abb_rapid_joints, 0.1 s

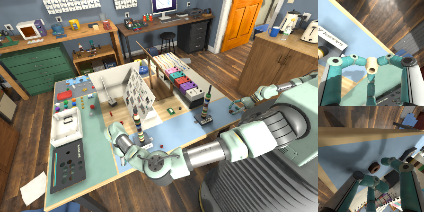R joints 48 59 -90 111 70 -29 -3, 414 -167 9, 27 60 -75, 31 68 66, 50, tips 0 28 103, 31 18 147, -31 18 147. L joints 29 73 -31 64 107 -98 -6, 378 671 82, 0 0 -100, -94 33 0, 26, tips 0 23 132, 17 -10 132, -18 -10 132. Torso joints 414. Base. Camera -76 629 857, 67 -26 -70, -42 -91 -5
T_ROB_R: MoveAbsJ [48.3,58.5,-89.7,111.3,70.0,-29.5,-3.4], vmax, fine, tool0;
T_ROB_R: g_MoveTo 50.3;
T_ROB_R: Set_thumb [0.0,28.3,102.5];
T_ROB_R: Set_index [30.9,17.6,146.7];
T_ROB_R: Set_middle [-30.7,17.8,147.0];
T_ROB_L: MoveAbsJ [28.5,73.3,-31.3,64.0,107.4,-98.3,-6.0], vmax, fine, tool0;
T_ROB_L: g_MoveTo 26.1;
T_ROB_L: Set_thumb [0.0,22.9,131.7];
T_ROB_L: Set_index [17.5,-9.8,131.7];
T_ROB_L: Set_middle [-17.5,-9.9,131.8];
Set_torso [414.0];
Set_base [0.0,0.0,0.0];

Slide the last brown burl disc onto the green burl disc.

T_ROB_R: MoveAbsJ [48.5,58.5,-89.9,111.1,70.5,-29.5,-3.8], vmax, fine, tool0;
T_ROB_R: g_MoveTo 50.4;
T_ROB_R: Set_index [30.5,18.0,146.6];
T_ROB_R: Set_middle [-30.7,18.0,147.1];
T_ROB_L: g_MoveTo 11.2;
T_ROB_L: Set_thumb [0.0,18.9,129.4];
T_ROB_L: Set_index [11.3,-6.4,127.8];
T_ROB_L: Set_middle [-12.3,-7.0,128.7];
Set_base [0.1,0.0,0.0];
